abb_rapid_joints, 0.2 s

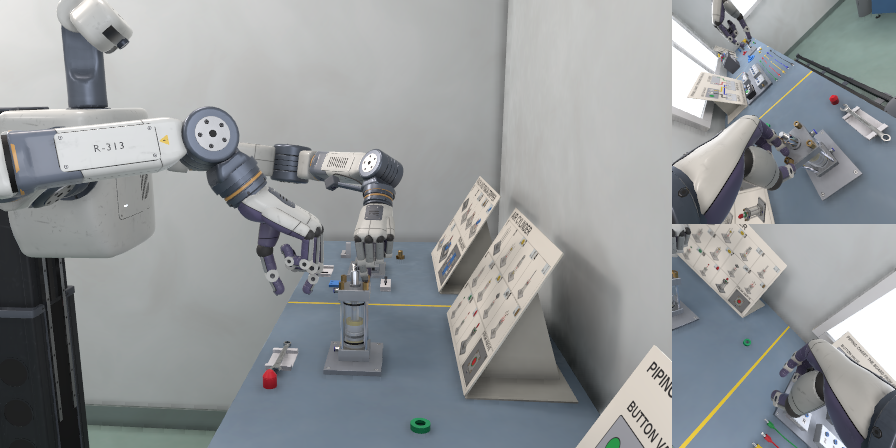R joints 129 83 -122 117 82 -61 26, 500 -370 272, 0 0 -100, 98 17 0, 12, tips 15 28 124, 16 66 126, 7 44 74, -10 40 66, -22 39 60. L joints 80 25 -80 74 109 -68 -53, 582 20 175, 0 -1 -100, 11 99 -1, 5, tips 15 -32 124, 16 -60 125, 7 -45 64, -10 -42 57, -22 -41 51. Torso joints 710. Base. Camera 629 -1146 517, -9 98 -20, 100 9 -1
T_ROB_R: MoveAbsJ [129.3,82.9,-121.7,116.8,82.1,-60.8,26.4], vmax, fine, tool0;
T_ROB_R: g_MoveTo 11.9;
T_ROB_R: Set_thumb [15.1,27.8,124.2];
T_ROB_R: Set_index [15.5,65.9,125.6];
T_ROB_R: Set_middle [6.5,43.6,73.8];
T_ROB_R: Set_ring [-10.3,40.3,65.6];
T_ROB_R: Set_little [-21.5,39.0,59.7];
T_ROB_L: MoveAbsJ [79.7,24.9,-80.2,74.4,108.6,-68.2,-52.9], vmax, fine, tool0;
T_ROB_L: g_MoveTo 5.5;
T_ROB_L: Set_thumb [14.9,-32.1,124.4];
T_ROB_L: Set_index [15.5,-60.2,125.4];
T_ROB_L: Set_middle [6.7,-44.8,63.9];
T_ROB_L: Set_ring [-10.0,-41.6,57.0];
T_ROB_L: Set_little [-21.7,-41.4,51.1];
Set_torso [710.4];
Set_base [0.0,0.0,0.0];

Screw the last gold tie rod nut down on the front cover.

T_ROB_R: MoveAbsJ [129.4,82.9,-121.7,116.9,82.1,-60.9,26.4], vmax, fine, tool0;
T_ROB_R: g_MoveTo 12.0;
T_ROB_R: Set_thumb [15.0,27.7,124.2];
T_ROB_R: Set_index [15.4,65.8,125.5];
T_ROB_R: Set_middle [6.5,43.1,73.3];
T_ROB_R: Set_ring [-10.3,40.3,65.7];
T_ROB_R: Set_little [-21.2,39.0,59.7];
T_ROB_L: MoveAbsJ [82.5,30.2,-86.0,86.2,97.2,-54.6,-23.0], vmax, fine, tool0;
T_ROB_L: g_MoveTo 9.1;
T_ROB_L: Set_thumb [15.0,-29.8,124.5];
T_ROB_L: Set_index [14.9,-63.9,125.5];
T_ROB_L: Set_middle [6.7,-44.3,69.6];
T_ROB_L: Set_ring [-10.0,-39.5,61.6];
T_ROB_L: Set_little [-21.2,-39.9,55.7];
Set_base [0.0,0.1,0.0];
